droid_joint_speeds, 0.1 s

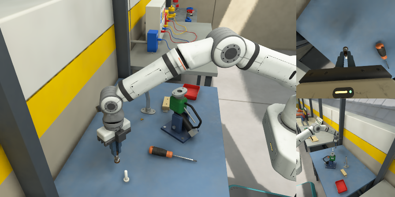R joints -22 61 59 0 59 52, 717 266 121, 0 1 -100, -51 -86 -1, 10. Torso joints 511. Base. Camera 448 816 744, 22 -81 -55, -97 -26 0

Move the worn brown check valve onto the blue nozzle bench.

[-0.01, 0.07, -0.01, -0.05, -0.06, 0.04, 0.93, -0.001, 0.000, 0.000, 0.00]
